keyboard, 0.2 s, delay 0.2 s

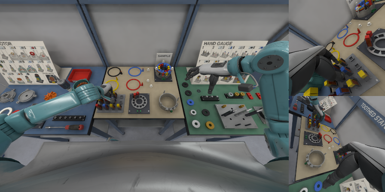R 253 360 279, 0 100 0, -71 0 71, 96, tips 15 -12 123, 21 106 124, 4 106 125. L -209 520 307, 0 100 0, 0 0 -100, 20, tips 15 -23 125, 15 -71 126, 6 -44 74. Base. Camera 613, 0 86 51, 100 0 0

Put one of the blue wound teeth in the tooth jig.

L> f11 x14 thumb 0 -4 0 index 1 5 0
